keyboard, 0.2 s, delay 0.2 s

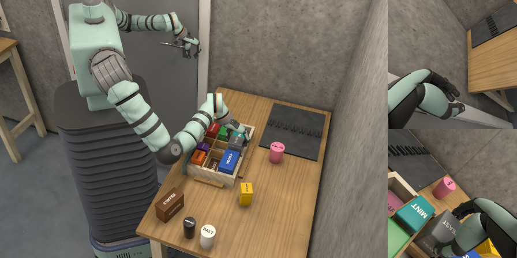R 180 1040 1060, 0 100 0, 93 0 -36, 53, tips 13 6 104, 18 71 105, 3 72 105. L 1 917 1506, 0 100 0, -97 0 -25, 13, tips 13 -26 105, 18 -52 106, 3 -52 105. Base. Camera 1136, 0 68 74, 100 -1 0

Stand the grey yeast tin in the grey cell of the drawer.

R> f5 w1 x15
